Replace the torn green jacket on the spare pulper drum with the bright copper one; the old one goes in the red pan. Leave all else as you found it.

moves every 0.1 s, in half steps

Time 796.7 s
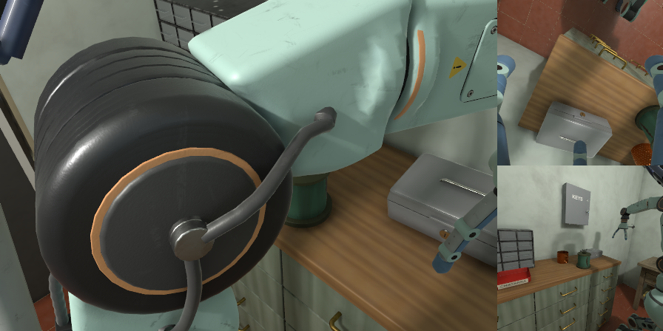C538 R566593325501600500433501574142t500418647i571541647m429541647e486529288

hold
B500501500
B501503500
B501507500
B502510500
B502514500
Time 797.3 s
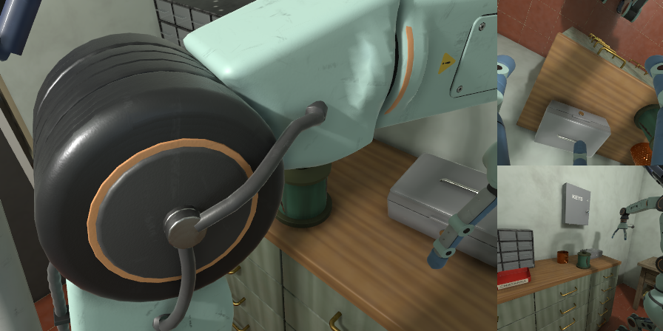C538 R564593327501600500433501574142t500418647i571541647m429541647e485529290

B503517500
B504520500
B504523500
B504525500
B505527500
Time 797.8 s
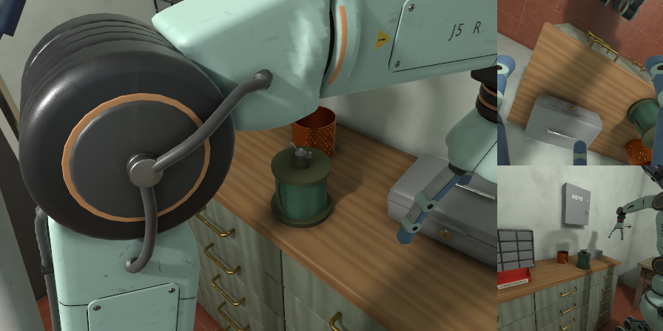C538 R558593337501600500433501574142t500418647i571541647m429541647e478529300

B506530500
B506532500
B506534500
B506536500
B507536500
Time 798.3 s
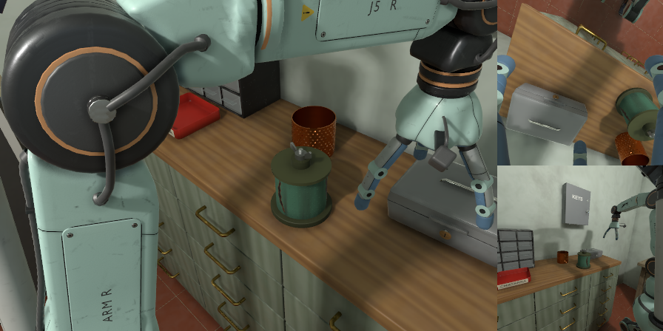C538 R548593352501600500433501574142t500418647i571541647m429541647e469529316

B507537500
B507538500
B507539500
B507539500
B507538500
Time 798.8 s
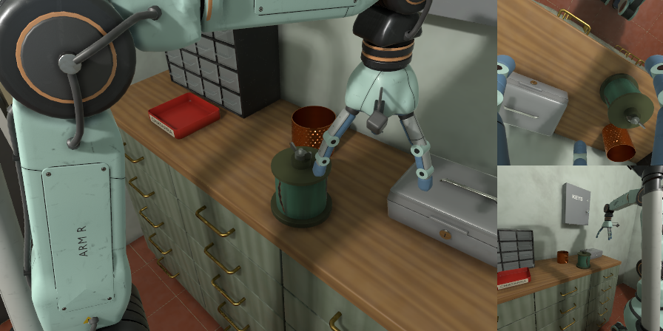C538 R537593371501600500433501574142t500418647i571541647m429541647e458529334

B507538500
B506537500
B506536500
B506534500
B506533501
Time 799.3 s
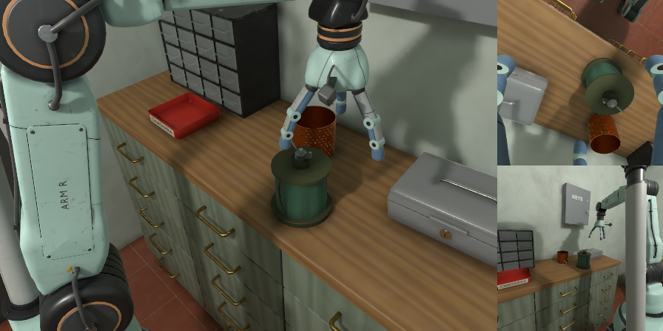C538 R526593388501600500433501574142t500418647i571541647m429541647e447529351

B506531501
B505529500
B505527499
B505524500
B504521500
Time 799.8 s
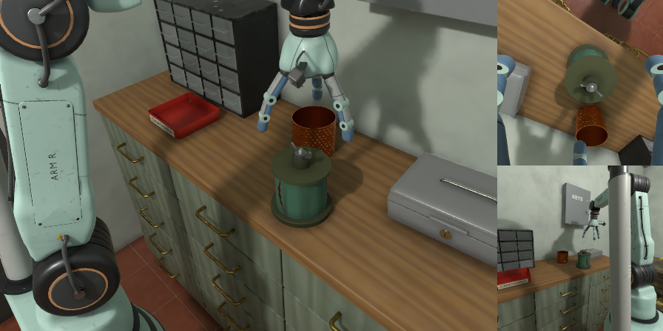C538 R518593401501600500433501574142t500418647i571541647m429541647e438529365

B503519500
B502515500
B502512500
B502509500
B501505500
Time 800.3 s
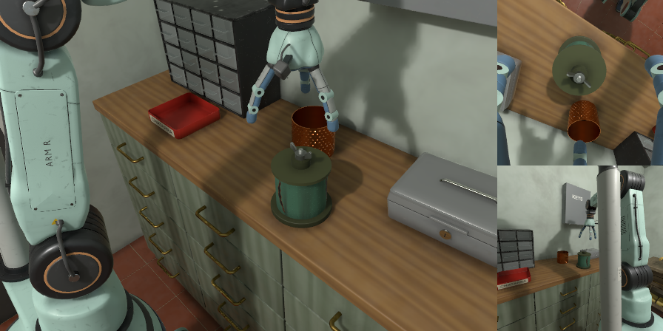C538 R513593408501600500433501574142t500418647i571541647m429541647e434529371

hold
hold
hold
hold
hold
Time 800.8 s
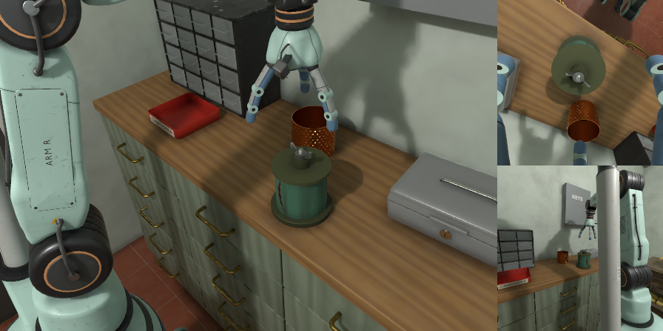C538 R513593408501600500433501574142t500418647i571541647m429541647e434529372

hold
hold
R501502501500526500500t500512500i490494500m510494500
R504504504500556503500
R506504506500580503500t500511500i491495500m509495500
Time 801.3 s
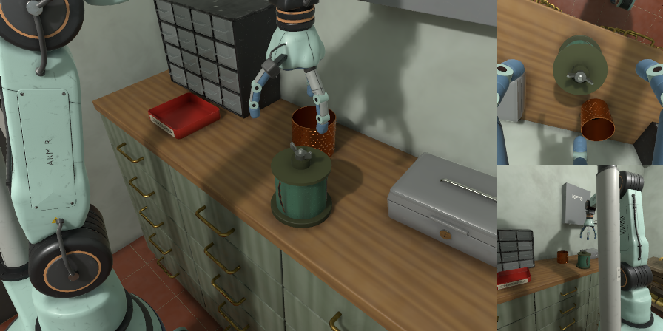C538 R514593409500600500456500590126t500429647i562535647m438535647e435529372

R507506507500600500500t500507499i491495499m509495499
R504506507500608500500t500506500i491495500m509495500
R504508507500610500500t500505500i491495500m509495500
R507512507499606501500t500506500i490494500m510494500
R507514507499602501500t500507500i490494500m510494500
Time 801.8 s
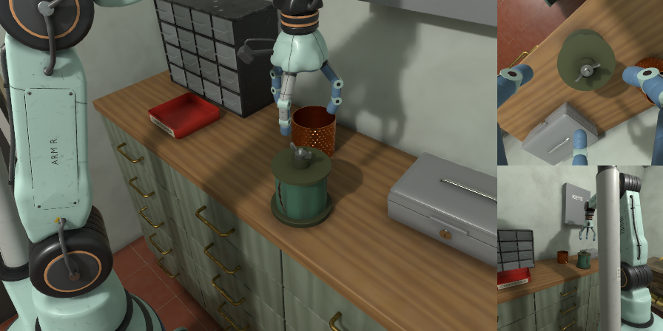C538 R515596411500600500552500585101t500438647i549528647m451528647e437530373

R506510506500580500500t500508500i490494500m510494500
R503508503500556500500t500508500i490494500m510494500
R501504501500528500500t500508500i490494500m510494500
Rt500508500i490494500m510494500
Rt500508500i489494500m511494500
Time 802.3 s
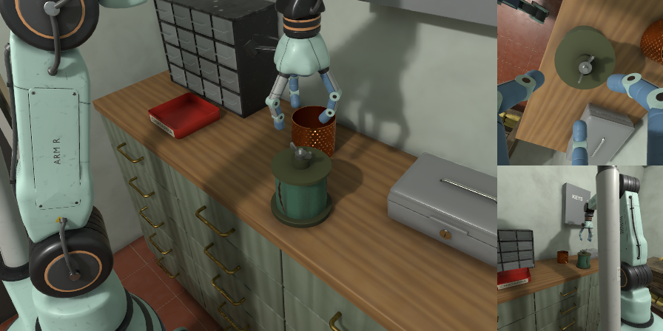C538 R516597412500600500579500562070t500450647i535520647m465520647e438530374

Rt500511500i489494500m511494500
Rt500512500i495497500m505497500
Rt500512500i495497500m505497500
Rt500512500
Rt500504499i492495498m508495498
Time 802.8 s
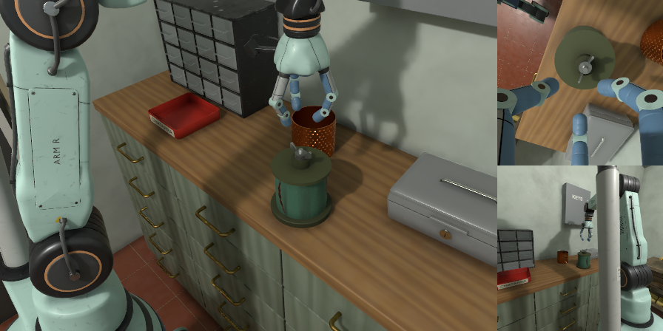C538 R516597412500600500578500562045t500467647i526515647m474515647e438530374

Rt500501500i498499500m502499500
R500516503500498500500t500504499i496498499m504498499
R500538508500496500500t500511497i491495496m509495496
R500558511500492500500t500505500i501501500m499501500
R501572513500490500500t500500501
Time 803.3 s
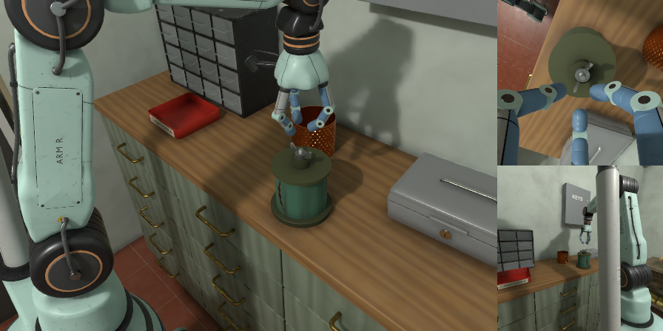C538 R516607413500600500576500565030t500474645i519511645m481511645e439530374

R501574510t500497502
R500566506t500499501
R499550501
R499536499
R500522500
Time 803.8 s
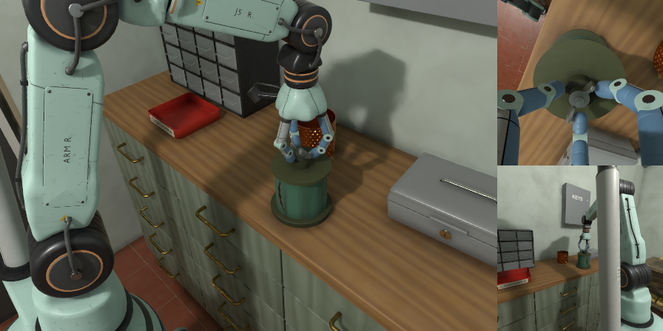C538 R516621414500600500575500567038t500472647i523514646m477514646e442532376

hold
hold
R500498497500498500500t500503500i499499501m501499501
R499496496500496500500t500506500i497498501m503498501
R499498499500492500500i496498500m504498500
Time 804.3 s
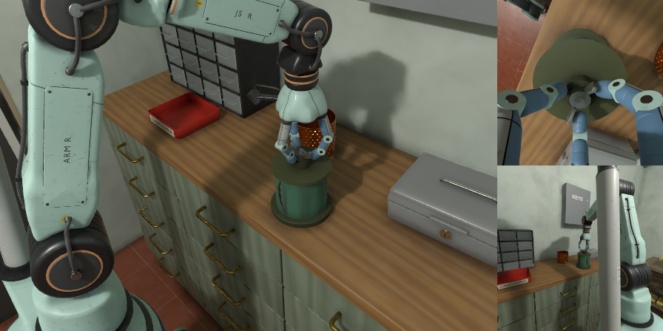C538 R516621414500600500573500568034t500476647i522513647m478513647e443532376

R500500500500486500500t500501499i498499499m502499499
R500500500500474500500t500506498i491495497m509495497
R500500500500460500500t500501500i499499500m501499500
R500500500500446500500t500506498i493495497m507496497
R499500499500436500500t500510496i487491493m512493494
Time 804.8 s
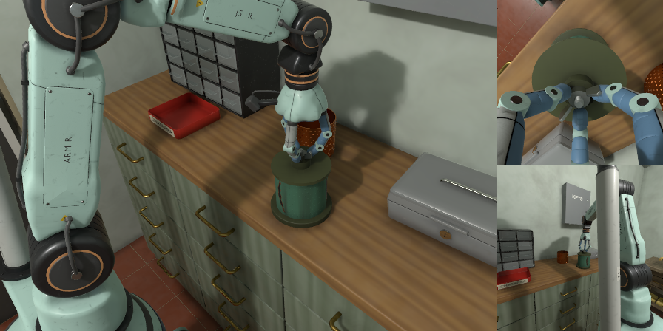C538 R516621414500600500544500590023t500481646i516514646m484509645e443532376

R499500499500428500500t500499501i501497501m499501501
R499498499501422499500i503497501
R497498497501418499500t500497502i508496503m496504503
R496500496500418500500t500499500i510492502
R494500494500418500500i512489503m499500500
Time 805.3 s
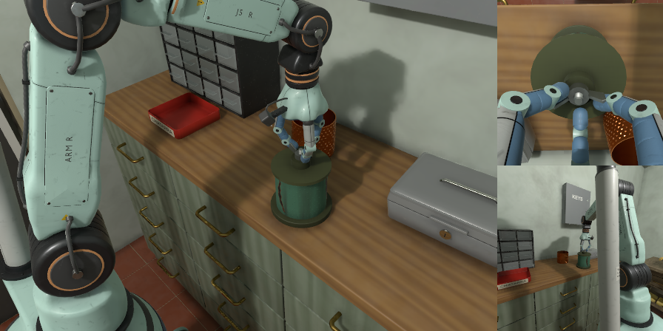C538 R517621415500600500473500596028t500478647i509521645m482511647e443532377

R496500493500418500500i514488503
R496500493500416500500t500501499i513488502
R500500497500420500500i510491501
R500500500500428500500t500501500i507492500
R500500500500442500500
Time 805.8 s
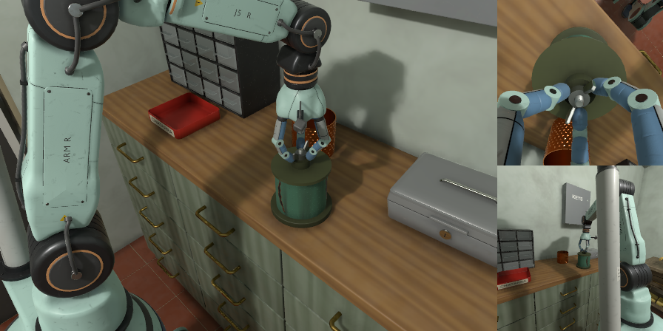C538 R516621414500600500416500555028t500479647i523507648m482510646e442532376

R500500497500468500500i503495499
Ri502495499
Ri501496499
R500500500500500500500i499498499
Ri498499499
Rt500494500i502502499m495503500
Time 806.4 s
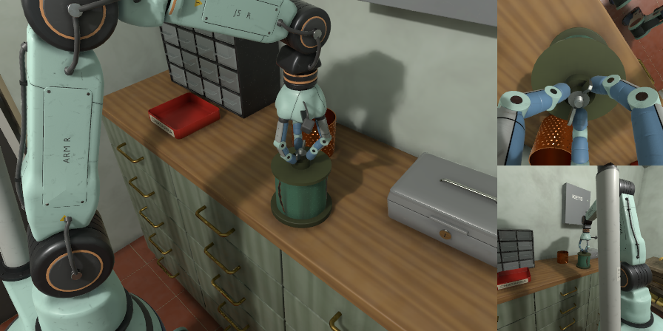C538 R516621414500600500412500547028t500479647i524505647m482510646e442532376

R503500500t500482500i514510499m485509500
R504500499i517512499m485509500
Ri511513500
R500498500i501508500
R496496504
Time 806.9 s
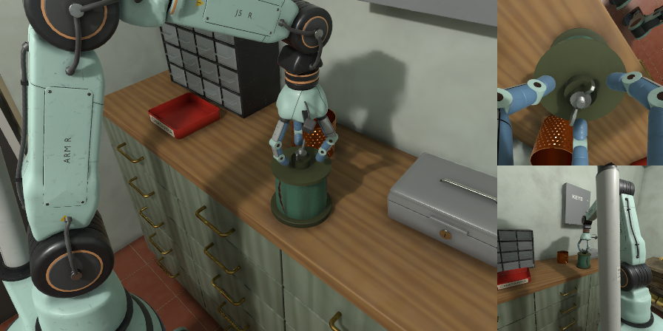C538 R516621414500600500412500547063t500461647i536520646m467519647e443532376

R494494508
R491490520500506500500
R489486532500512500500
R485490548500518500500
R480496555500522500500
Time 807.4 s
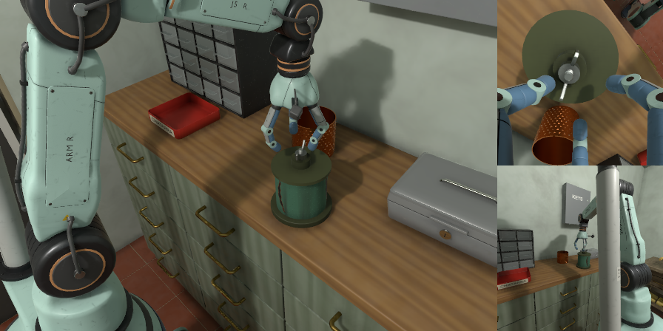C538 R513619423500600500417500556063t500461647i535520646m466519647e442532377

R466500540500526500500
R453500517500526500500
R451500489501526501500
R464500465501526501500t500503499
R493500452500528500500t500503499
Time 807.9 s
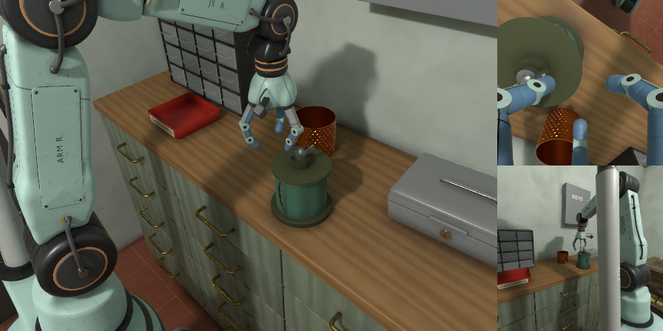C538 R503618422500600500433500574062t500462646i535520646m466520647e436530374

R520498451500528500500
R543500464499526501500
R561500483499526501500t500498501
R565502513500526500500t500497501
R556500538500526500500t500497501
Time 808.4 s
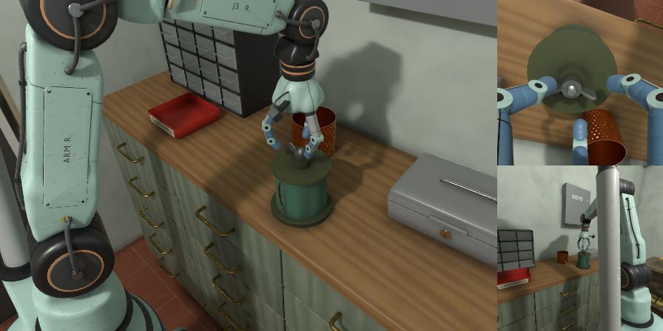C538 R516618418499600500454500589062t500462646i535520646m466520647e442532377

R530500555500526500500t500497501
R504500560499526499500
R478500549499524499500
R458500531501524499500t500502499
R453500503503526500500t500504499
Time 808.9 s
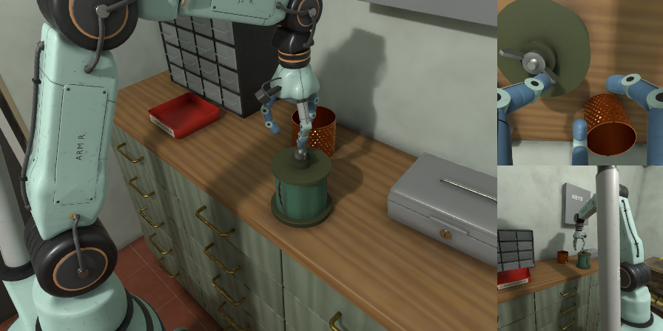C538 R513618430500600500477500597064t500458647i535520646m466520647e446534381

R458498476501526501500t500504499
R477498456500526500500t500503499
R501500443500526500500t500501500
R530500450499526501500
R553500463500526500500t500497501
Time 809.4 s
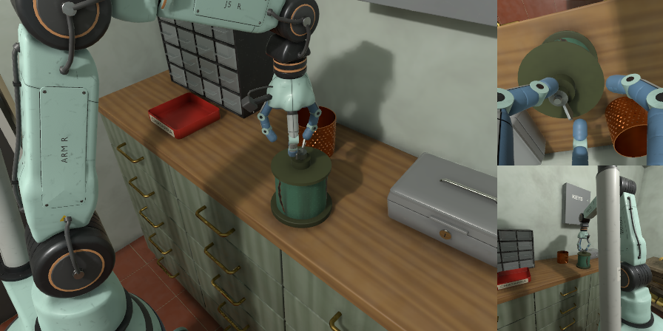C538 R513618418500600500502500600060t500465646i535520646m466520647e440531376

R565500490500526500500t500496501
R563500517500526500500t500496501
R547500541500526500500t500497500
R523502553499526499500t500499500
R494500552499526499500t500501500
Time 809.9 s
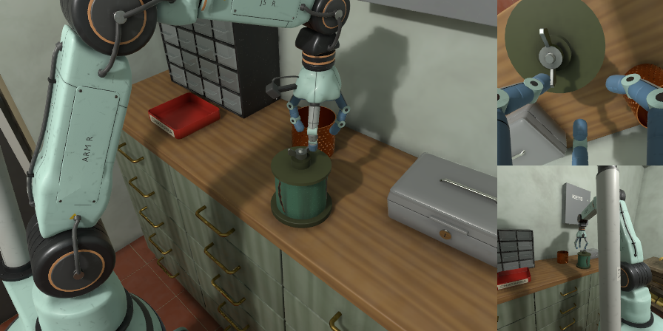C538 R525618426500600500526500596065t500457647i535520646m466520647e451536382

R471500539500526500500t500503500
R456498514500526500500t500504499
R451500489500526500500t500504499
R464500462500526500500t500502500
R483500444501526501500
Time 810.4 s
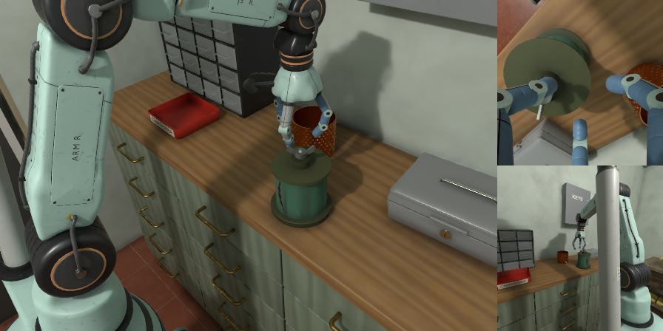C538 R515618424500600500549500587060t500464646i535520646m466520647e445533380

R511500439501526501500
R538500447500526500500t500497501
R557500470499526499500t500496500
R565500493499526499500t500497500
R555500520500526500500
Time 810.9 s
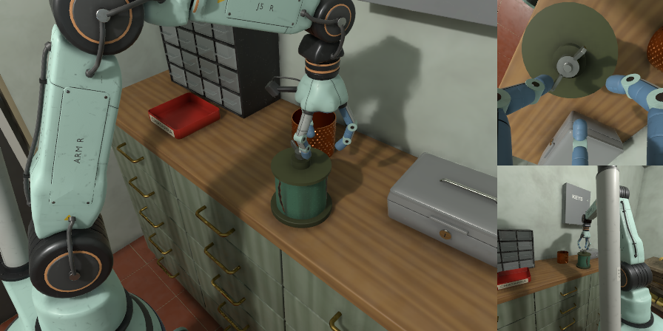C538 R527618416500600500570500572064t500459647i535520646m466520647e449534379

R539500541500526500500t500501500
R509500550500524500500
R483500546499524499500t500503500
R460498527499526499500t500504499
R448498503500526500500
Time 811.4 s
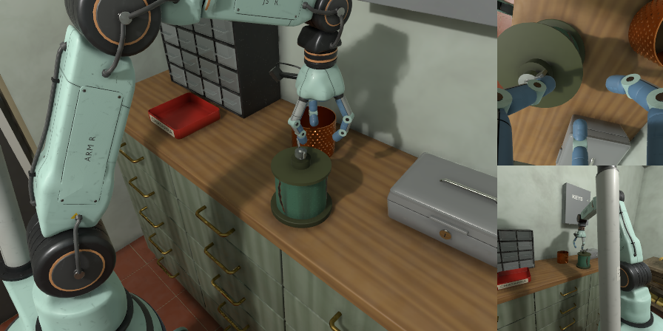C538 R525617425500600499585500553062t500462646i535520646m466520647e452537383

R451500472503526500500t500501500
R463500452501526501500
R486500453500522500500t500497501
R504500463500516500500t500496501
R509500480t500496501
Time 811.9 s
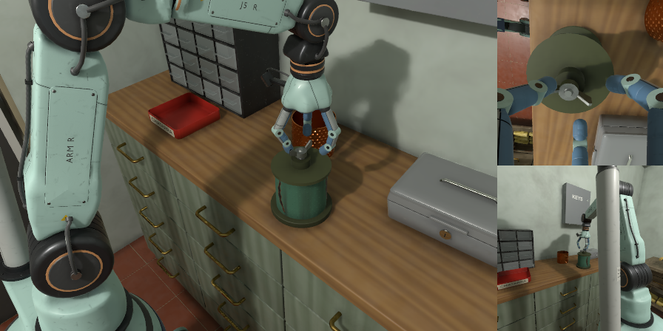C538 R519617416500600501593500536062t500462647i535520646m466520647e444532377

Rt500497501
Rt500497500
hold
Rt500505500i496498500m504498500
R497502500500496500500t500505500
R494506500500492500500t500505500i496498500m504498500
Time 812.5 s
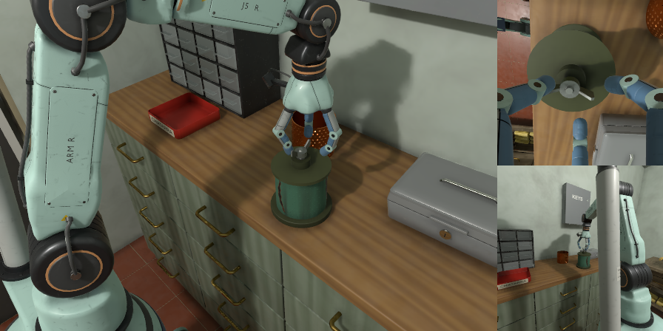C538 R519617415500600501593500537058t500462647i532519646m468518647e444532377

R494506500500486500500t500506499i496498500m504497500
R496506498500482500500t500506499i496498500m504498500
R494506497500478500500t500506500i496498500m504498500
R494506497500474500500t500505500i496498500m504498500
R494506497500470500500t500505500i496498500m504498500
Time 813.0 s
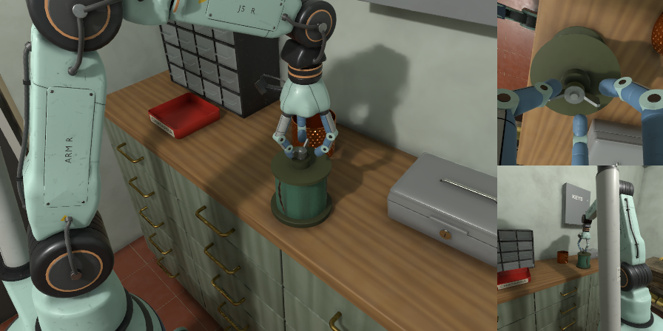C538 R518619415500600500585500553046t500469647i527516646m474515646e443532377

R496506498500468500500t500505500i496497500m504497500
R496506498500468500500t500505500m504497500
R496506496500468500500t500505500i497497500m504497500
R497504497500468500500t500505500i496498500m504498500
R500502497501468499500t500505500i496498500m504498500
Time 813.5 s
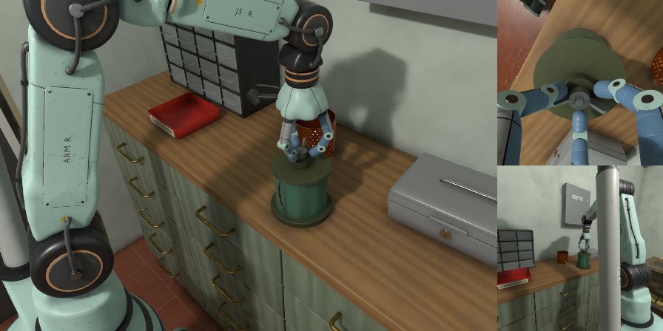C538 R516620414499600500565500576033t500476647i522513646m479512646e443532376

R501500499501468499500t500505500i496498500m504498500
R500500500500468500500t500506499i496498500m504498500
R500502500500468500500t500506499i496498500m504498500
R501502501500468500500t500507499i496498500m504498500
R501500501500468500500i496498500m500499500
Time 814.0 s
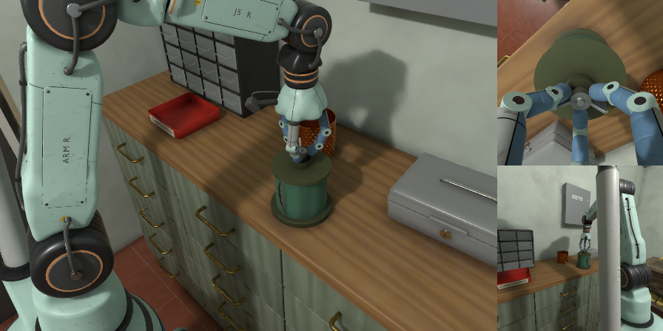C538 R516621414500600500539500592023t500480647i517510646m484510647e442532376

R501500501500466500500t500506499i496498500
R501500501500454500500t500507499i501500500m499500499
R503500500500440500500t500507499i501500500
R503500500501422499500t500503498i497498499m503498499
R501500501501408499500t500506496i492495496m508496497
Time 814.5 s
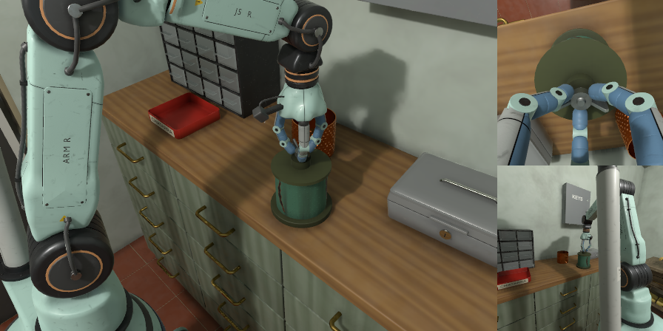C538 R516620414500600500489500599021t500484648i517510647m483510646e442532376

R500500503500404500500t500509495i487493494m512494495
R501500501500404500500t500510495i487493493m512493494
R500500500501404501500
R500500500500404500500
R500498500501402499500t500509496i487494494m511494495
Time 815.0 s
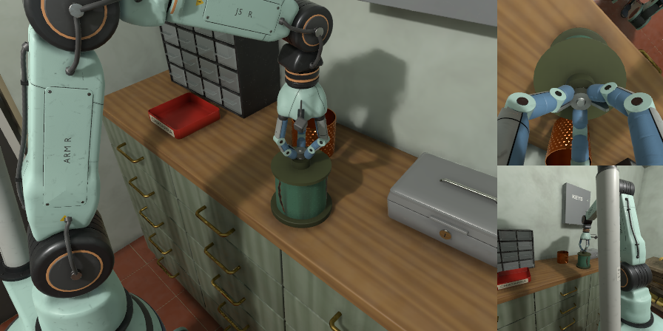C538 R516620414500600500415500552018t500484646i515509646m485509646e443532376

R500494500501408499500
R500492500500422500500
R500494500500438500500
R500498500500466500500
R500500500500490500500
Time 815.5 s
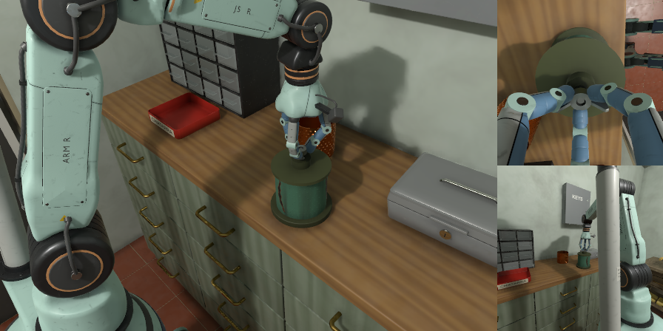C538 R516619414500600500400500492018t500484646i515509646m484509646e442531376

R500500500t500506497i491496496m508496496
hold
R500496500t500506498
R500476500
R502454496
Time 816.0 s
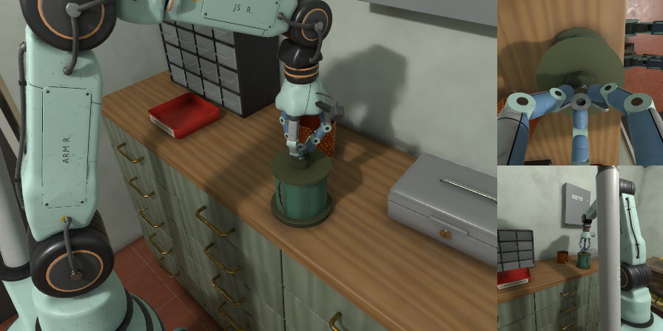C538 R516617414500600500400500491019t500484647i515509646m484509646e442531376

R513452482500506500500
R528464463500512500500
R547486442500520500500t500507497i489495495m510496496
R560506427500524500500t500508496i488494494m511495495
R566518418500526500500t500509496i487493494m512494495
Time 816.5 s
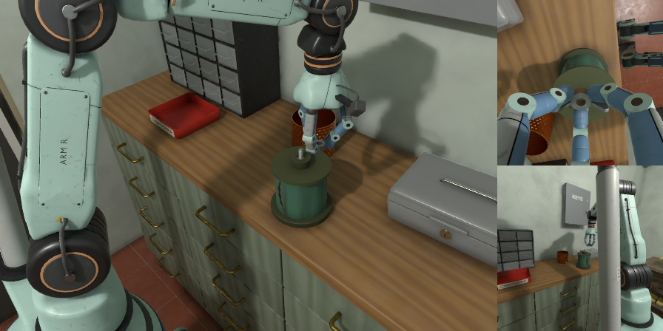C538 R526610402500600500400500505018t500484647i515509646m484509646e445532375

R564526417500528500500m512494494
R556546428500524500500
R547568442499520499500i487494494
R531590463499514499500
R515602481
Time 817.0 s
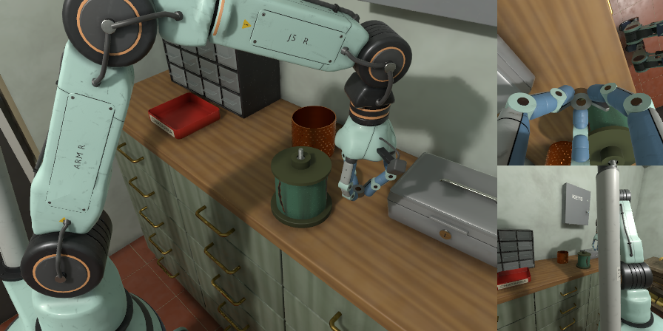C538 R539625384500600501403500525018t500484647i515509647m485509646e457537373

R504604493499502499500
R500600497
R500578500
R500552500
R499528501
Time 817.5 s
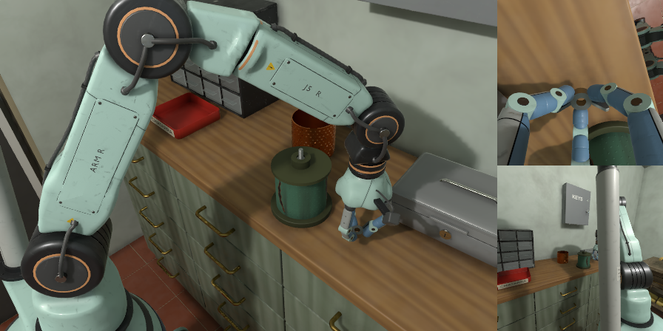C538 R540649383500600500403500526018t500484647i515509647m485509646e466542375

R499508501500500500500t500506498i490496496m508496497
hold
Ri489495495
R500500500m509496496
R500508500
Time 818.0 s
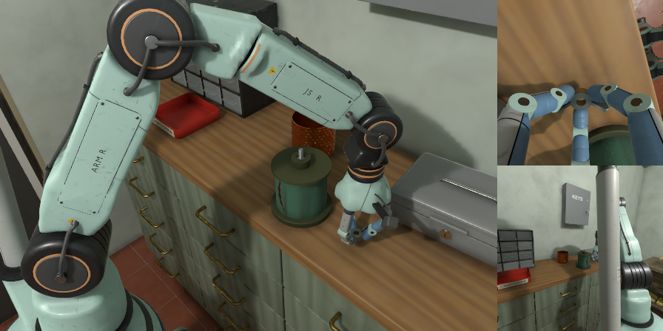C538 R540650383500600500403500526019t500484647i515509647m484510647e466542375

R500516500
R500520500
R500522500
R500520500
R500516500
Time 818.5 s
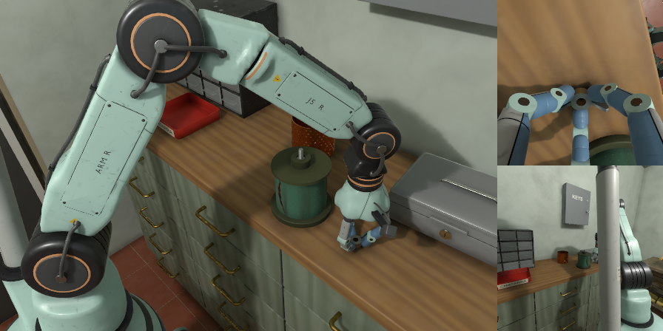C538 R540655383500600500403500526019t500484647i515509647m484510647e469544375

R500510500
hold
Rm511495495
Rt500507496i488494493m512495494
Rt500506497i490495495m509496495
Rt500502499i497498499m503498499
Rt500499500i501501500m499501500
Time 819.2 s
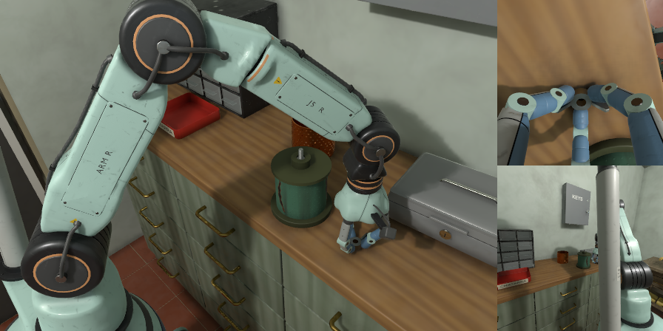C538 R540656383500600500403500526019t500484647i515510647m484510647e469544375

Rt500496500i503502500m497502500
R500500500t500495500i505503500m495503500
R500480500t500481500i515508500m485508500
R500456500t500482500i515508500
R500428500t500488500i510505500m492504500
